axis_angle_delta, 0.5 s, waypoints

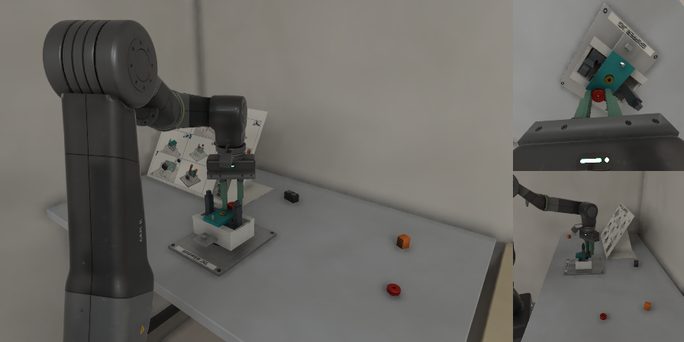R 518 51 893, 1 0 -100, -45 89 0, 25. Base. Camera -154 -327 1284, 84 39 -37, 42 -91 0

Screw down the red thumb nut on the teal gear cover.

position: 0.0 0.0 0.0; rotation: 0.02 0.12 -0.99 0.4; gripper: 4.0
base: 0.0 0.0 0.0
